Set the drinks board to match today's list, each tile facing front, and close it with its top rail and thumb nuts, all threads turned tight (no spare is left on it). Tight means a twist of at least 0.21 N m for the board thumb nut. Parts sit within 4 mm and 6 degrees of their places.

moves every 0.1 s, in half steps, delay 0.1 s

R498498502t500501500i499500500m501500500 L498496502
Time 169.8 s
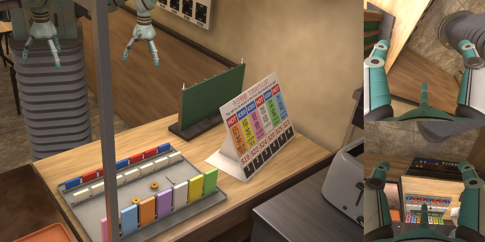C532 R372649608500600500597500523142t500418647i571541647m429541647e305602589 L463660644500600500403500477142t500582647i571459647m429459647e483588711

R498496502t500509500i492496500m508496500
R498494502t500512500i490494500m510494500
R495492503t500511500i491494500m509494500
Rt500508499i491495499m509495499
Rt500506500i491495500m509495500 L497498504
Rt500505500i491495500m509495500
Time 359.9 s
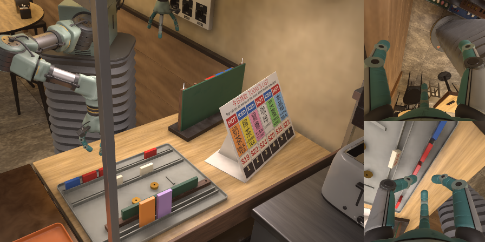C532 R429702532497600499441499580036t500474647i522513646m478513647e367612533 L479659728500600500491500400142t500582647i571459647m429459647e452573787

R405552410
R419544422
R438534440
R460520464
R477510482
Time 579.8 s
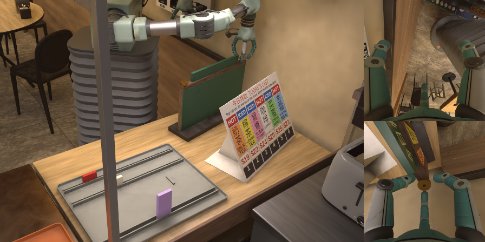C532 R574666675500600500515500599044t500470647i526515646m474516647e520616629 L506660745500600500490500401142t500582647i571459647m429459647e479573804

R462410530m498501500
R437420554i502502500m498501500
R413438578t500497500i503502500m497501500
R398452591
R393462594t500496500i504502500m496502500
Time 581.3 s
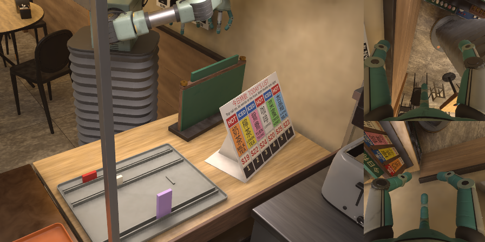C532 R547644702500600500515500599060t500462647i533519647m467519647e517602640 L506660745500600500490500401142t500582647i571459647m429459647e479572804

hold
hold
hold
hold
hold
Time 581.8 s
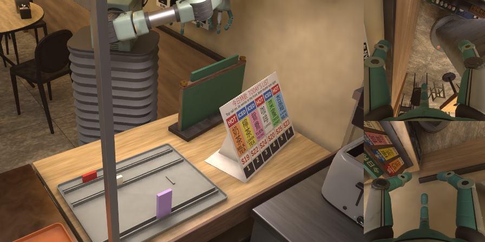C532 R546644702500600500515500599060t500462647i533519647m467519647e517602640 L506660745500600500490500401142t500582647i571459647m429459647e479572804

hold
hold
hold
hold
hold
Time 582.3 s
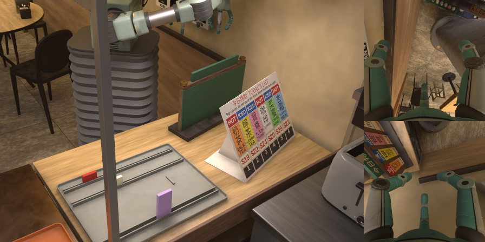C532 R546644702500600500515500599060t500462647i533519647m467519647e517602640 L506660745500600500490500401142t500582647i571459647m429459647e479572804

done
